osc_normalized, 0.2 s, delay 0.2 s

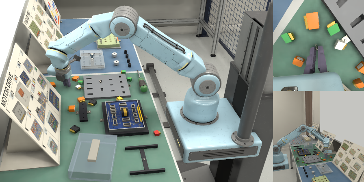R 622 -215 15, -14 -24 -96, -86 52 0, 8. Base. Camera 558 1150 852, -15 -83 -54, -99 16 4

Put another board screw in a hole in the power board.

[-0.104, 0.064, 0.061, 0.001, 0.000, -0.014, 1.00, 0.000, 0.000, 0.000]
